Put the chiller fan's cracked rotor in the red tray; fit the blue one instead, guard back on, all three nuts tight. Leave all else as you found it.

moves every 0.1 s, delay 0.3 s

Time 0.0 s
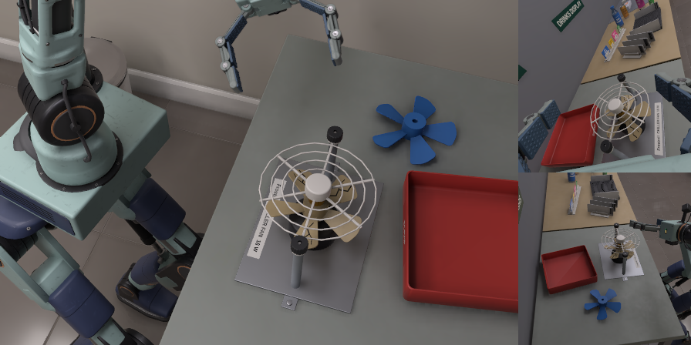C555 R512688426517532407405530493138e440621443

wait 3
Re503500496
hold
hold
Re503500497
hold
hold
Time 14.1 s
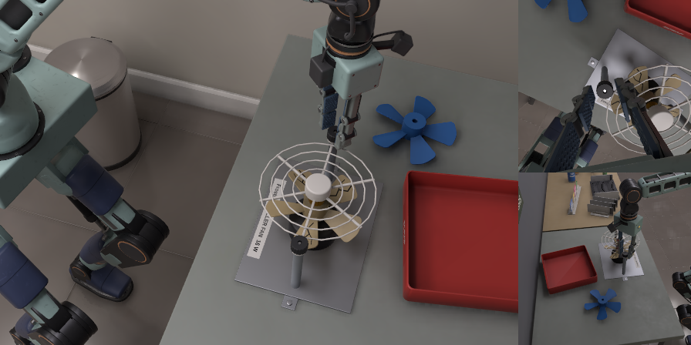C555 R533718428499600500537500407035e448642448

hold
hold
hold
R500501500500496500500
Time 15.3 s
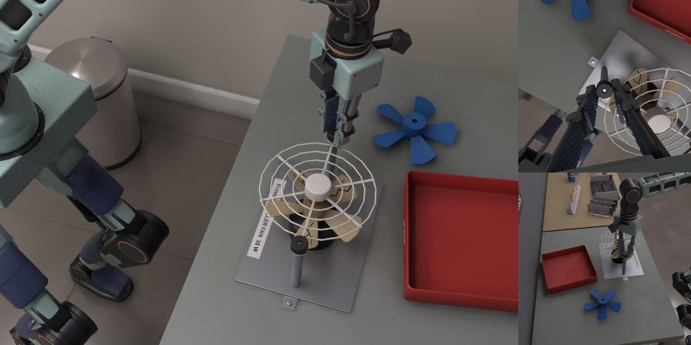C555 R533718428499600500561500421024e448641447

R499500501500441501500
R499500501501441501500
R499500501501441501500
R499500501500440501500
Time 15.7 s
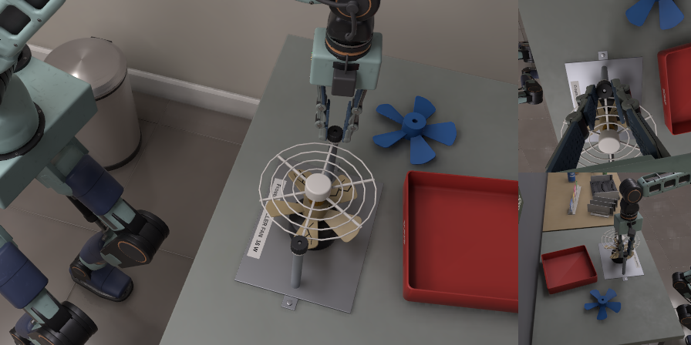C555 R533718428500600499600500499024e447641443

R499500501500440501500
R498500501500441501500
R498500501499441501500
R498500501499442501500
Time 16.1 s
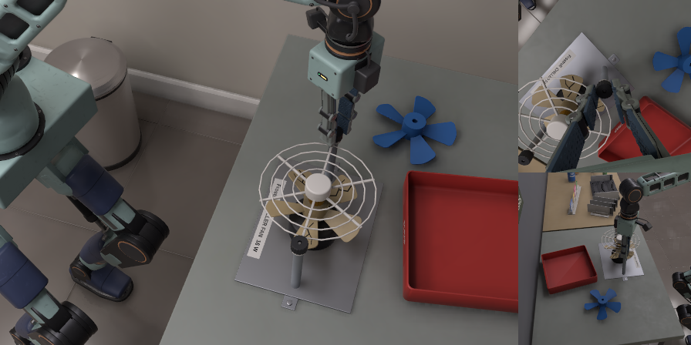C555 R533718428500600500563500577024e446640438

R498500500499442501500
R498500500499441501500
R498500500499440501500e501504487
R498500500499442501500
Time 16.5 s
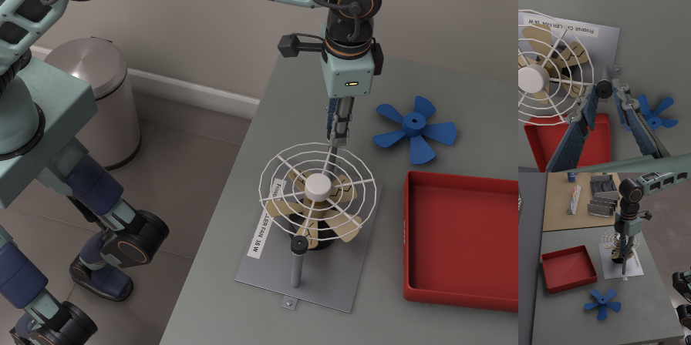C555 R533718428500600500478500598024e445641434

R498500500500441501500
R499500500500441501500
R499500499500441501500
R499500499500441501500
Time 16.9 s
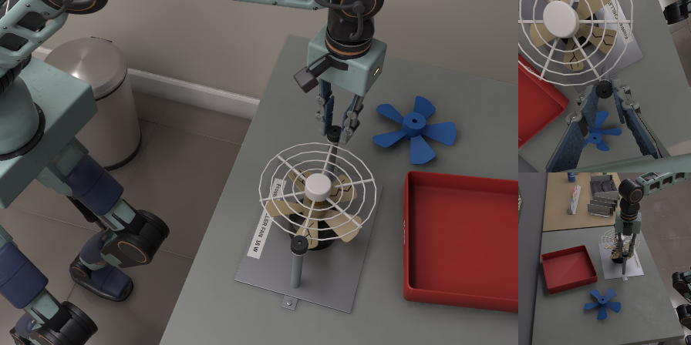C555 R533718428500600500416500554024e445642429

R499500500499441501500
R499500500499441501500
R500500500499442501500
R500500500500445501511
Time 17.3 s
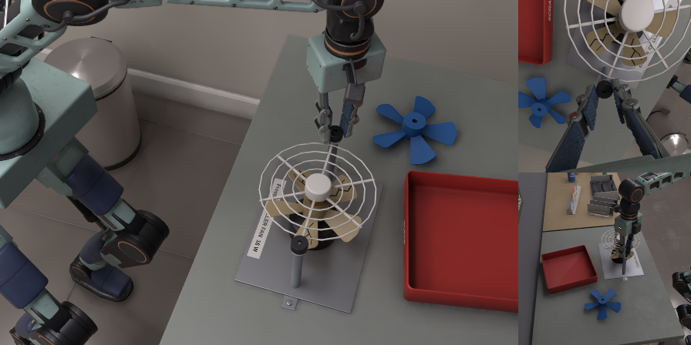C555 R533718428500600500410500457024e445644424

R500499500500466501500
R500499500499487500500
hold
hold
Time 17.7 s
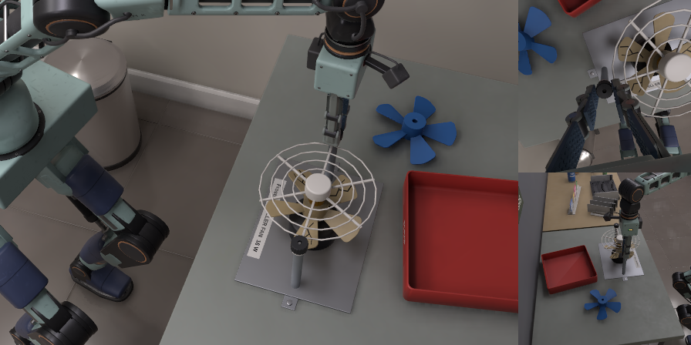C555 R533718428500600501474501404027e445646419

hold
R500499500
R500499500500505500500
R500500500500525500500
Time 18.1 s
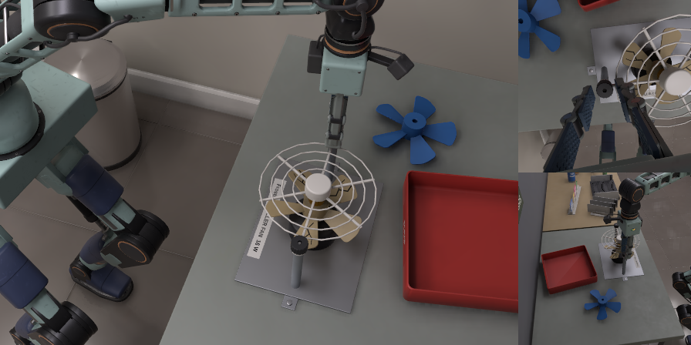C555 R533718428500600500485500401035e445646419

R500500500500547500500
R500500500500558500500
R500500500500559500500
R500500500500559499500
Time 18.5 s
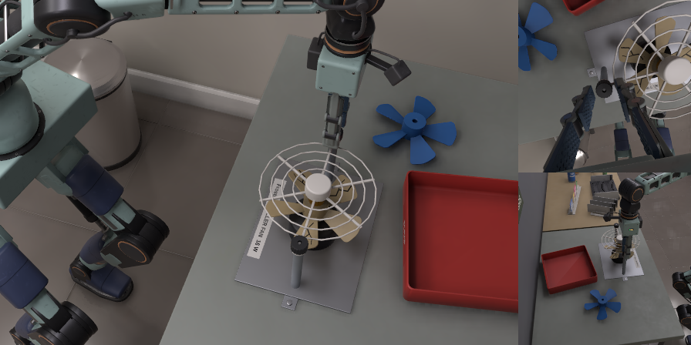C555 R533718428499600500460500408035e445645420

R500500500500558499500
R500500500500560500500
R501500500500559500500
R500500501500559499500
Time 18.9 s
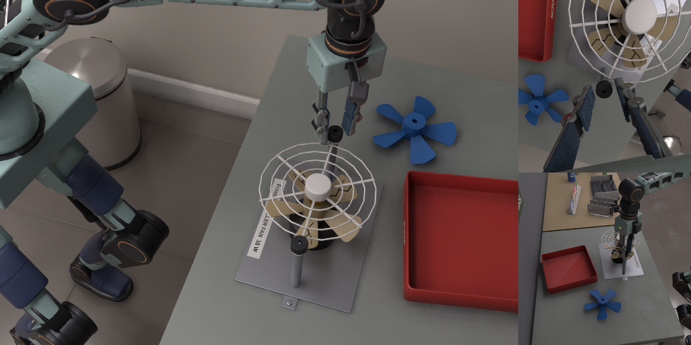C555 R533718428499600500403499474035e445643425

R500500500500559499500
R500500500500559500500
R500500500500560500500
R499500500500559500500
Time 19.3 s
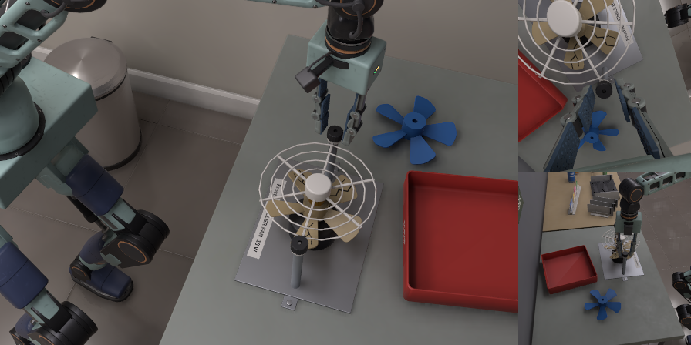C555 R533718428500600500419500559035e445642430

R500500500500558500500
R501500500500559500500
R500500500500560499500
R500500500500559499500
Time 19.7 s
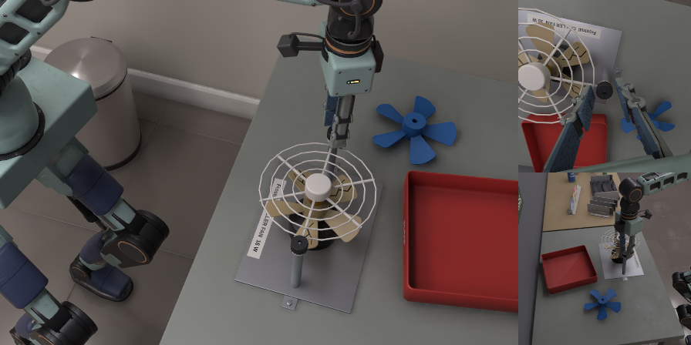C555 R533718428499600500485500599035e446641434

R500500500500560500500
R500501500500558500500
R500500500500558500500
R500500500500558500500
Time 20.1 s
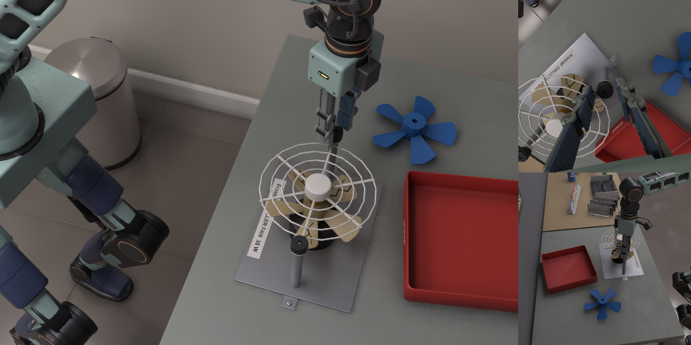C555 R533718428499600500576500565035e446641439

R500501500500559500500
R500500500500559500500
R500499500499558500500
R500500500499559500500
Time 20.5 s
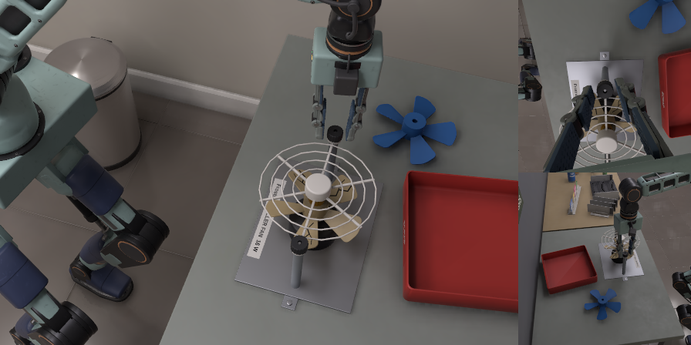C555 R533718428499600500598501481035e447641443

R500501500500559499500e500500506
R500501499500559499500
R500501499500554500480
R500501501500534500500
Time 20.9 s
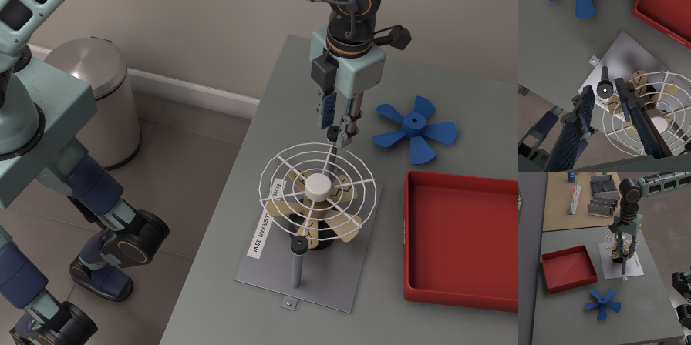C555 R533718428499600500546501411035e448642447

R500500501500513500500
hold
hold
hold
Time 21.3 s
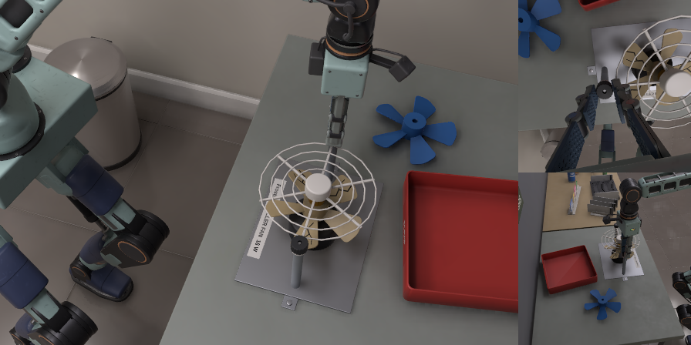C555 R533718428500600500485500401025e449642450

R500500500500495500500
R500499500500475500500
R500499500500453500500
R500499500500443500500
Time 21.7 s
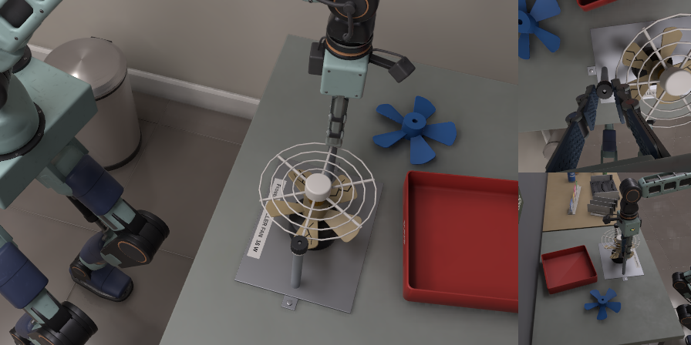C555 R533718428499600500485500401024e449642450

R500499500500440500500
R500499500500442500500
R500499500500442500500
R499499500500441500500
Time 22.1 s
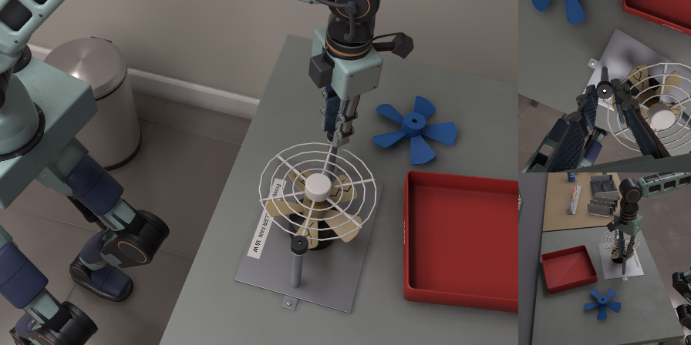C555 R533718428499600501553501415024e448642447

R499499500500442500500
R499499500500441500500
R499499500500440500500
R499499500500441500500
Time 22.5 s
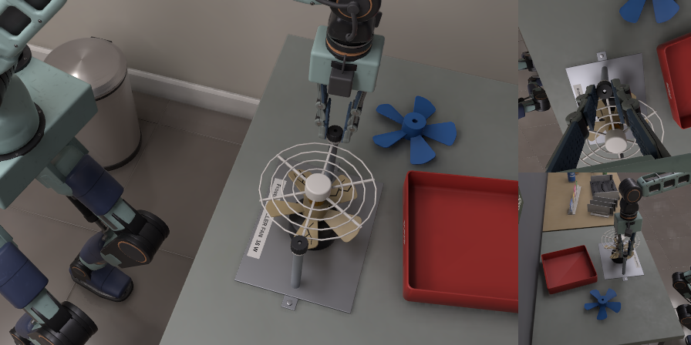C555 R533718428499600500599501487024e447641443

R499499500500442500500
R499499500500441501500
R499499500500440501500
R499499500500441501500
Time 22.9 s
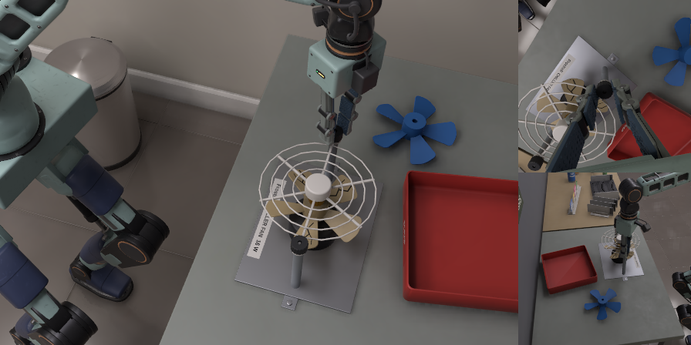C555 R533718428500600500571500570024e446641439

R499499500500441501500
R499499500500441501500
R499499500500441500500
R499499500500441500500
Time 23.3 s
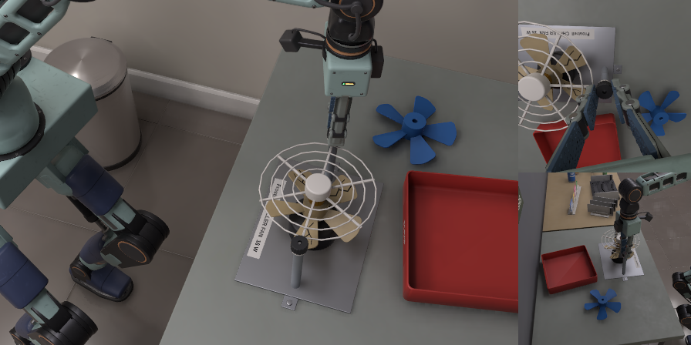C555 R533718428499600500490500599024e446641434

R499499500499441500500
R499499500499441500500
R499499500500441501500
R499499500500440501500
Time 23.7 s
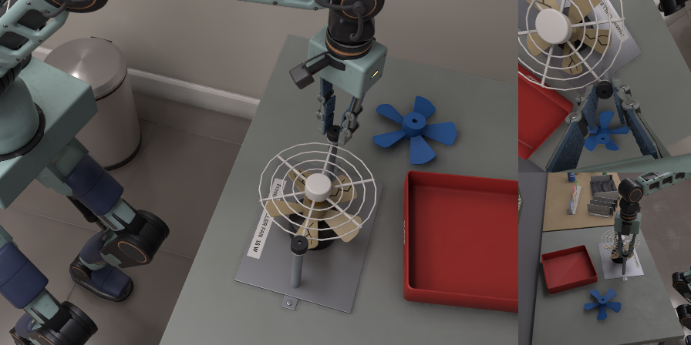C555 R533718428499600501423499563024e445642430

R499498500500441500500
R499497500500442501500
R499495500500441501500
R499494500500442500500e502505487
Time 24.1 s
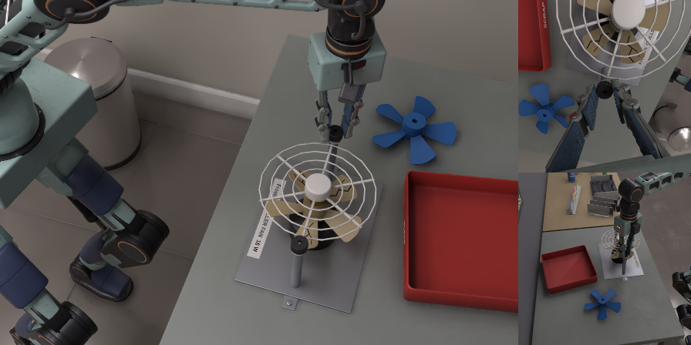C555 R533718428499600500405500468024e445643426

R499492500500446500500
R499492500500466500500
hold
hold
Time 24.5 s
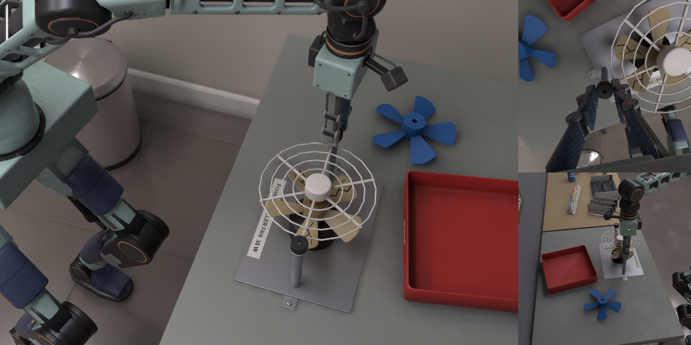C555 R533718428499600500465500406024e445645420

hold
R499495500500500500511
R499497500500504500500
R499499500500525500500
R500504500500547500500
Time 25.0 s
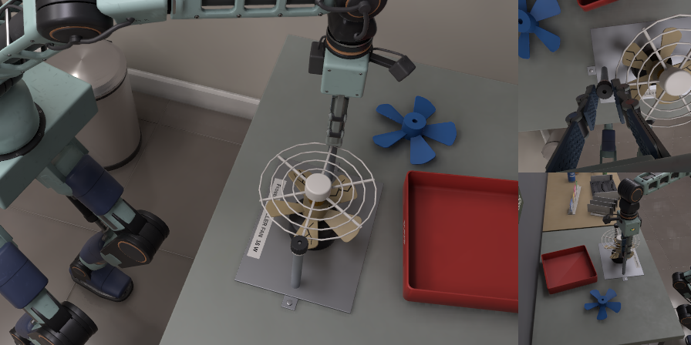C555 R533718428499600500485500401024e445646419

R500502501500557500500
R499501501500558500500
R500501500500558500500
R500501500500558500500
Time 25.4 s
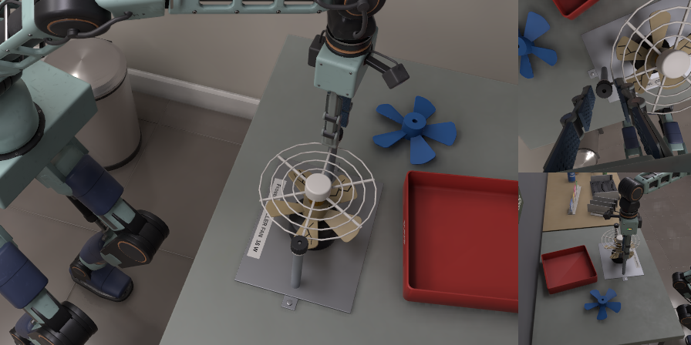C555 R533717428500600500450500413035e445645421

R500501500500559500500
R500500500500558500500
R500499500500559500500
R500500500500559500500
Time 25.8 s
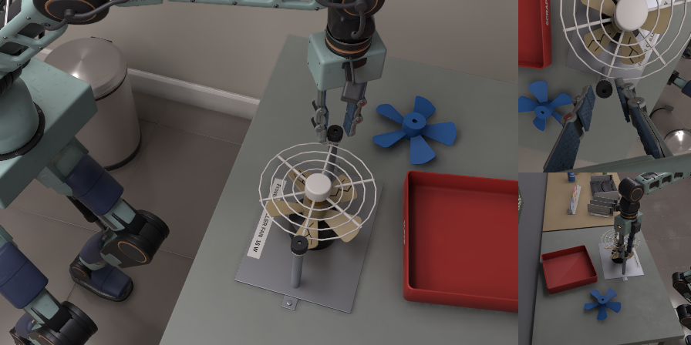C555 R533717428499600500401499484035e445643426

R500500500500558500500
R500500500500560499500
R500500500499558499500
R500500500500558500500
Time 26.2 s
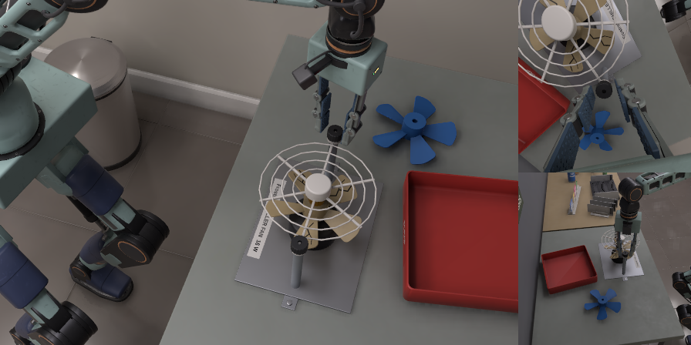C555 R533717428499600500425499566035e446642430

R500500500500559500500
R500500499500559500500
R500500500500559500500
R500500500500559500500
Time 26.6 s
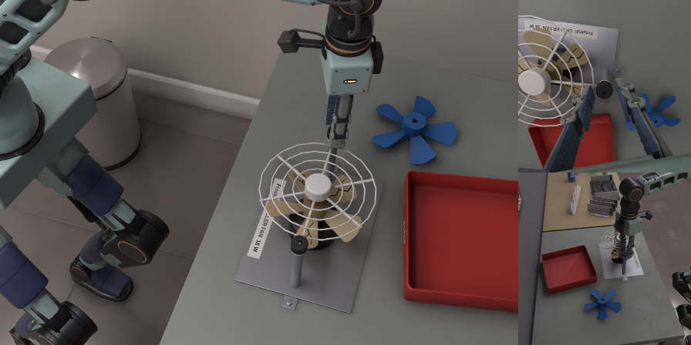C555 R533717428500600500504500600035e446641435

R500500500500558500500
R500500500500558499500
R500501500500559499500
R500501500500559500500
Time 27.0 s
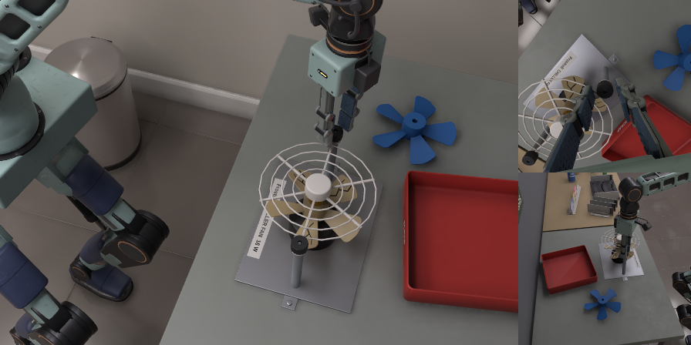C555 R533717428499600500581501559035e447641439

R500501500500558500500
R500501500500554500480
R500500500500533500500
R500500500500512500500
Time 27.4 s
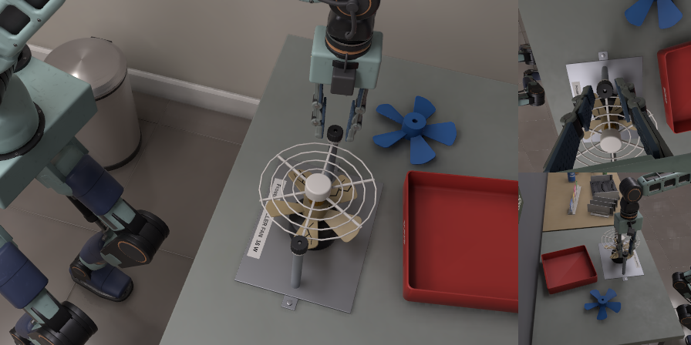C555 R533718428499600500597501475035e447641444

hold
hold
hold
R499500500500495500500
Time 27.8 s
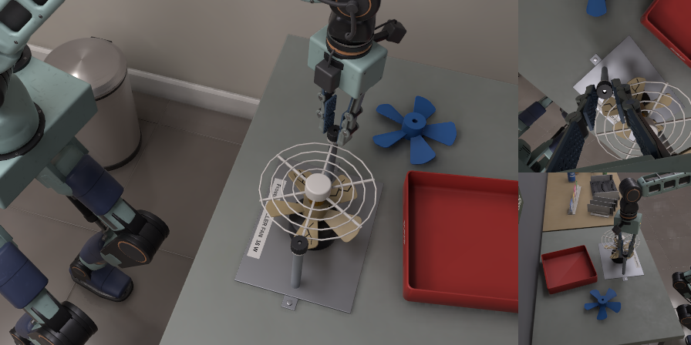C555 R533718428499600500571501429025e448641446

R499500500500475500500
R499500500500454500500
R499500500500443500500
R499500500500442500500
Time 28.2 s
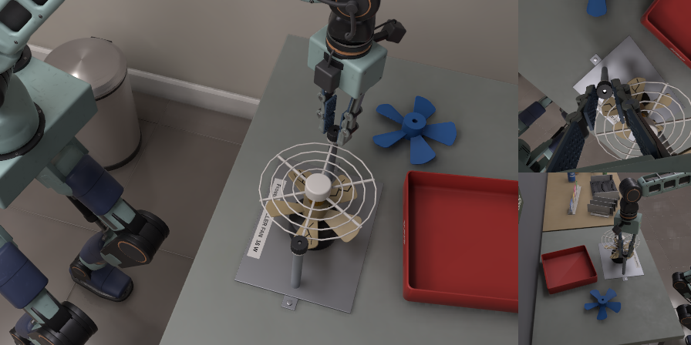C555 R533718428499600500573501432024e448641446

R499499500500442500500
R499499500500440500500
R499499500500440500500
R499499500500440500500
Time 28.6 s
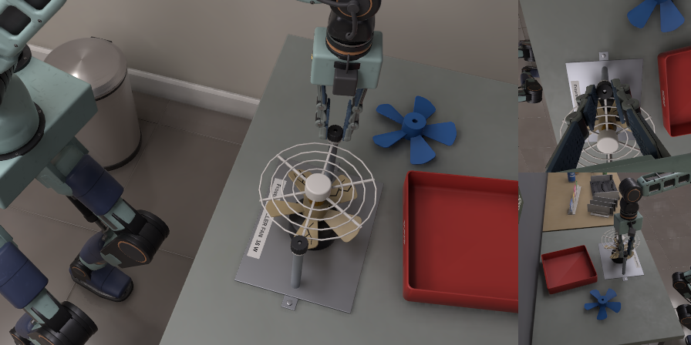C555 R533718428499600500600501501024e447641442

R499498500500441501500
R500496500500441501500
R500494500500439500500
R499493500500445500500
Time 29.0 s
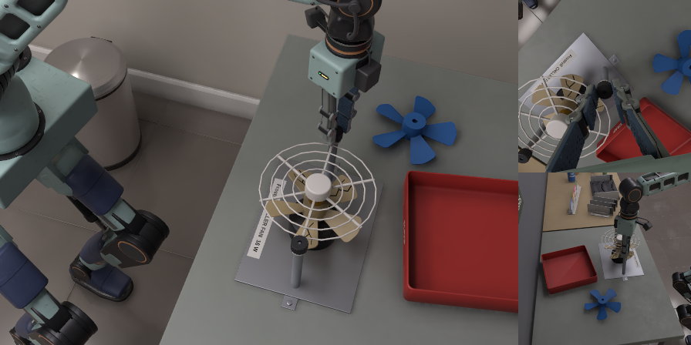C555 R533718428500600500561500579024e446641438

R499493500500466500500
R499493500500488500500
hold
hold
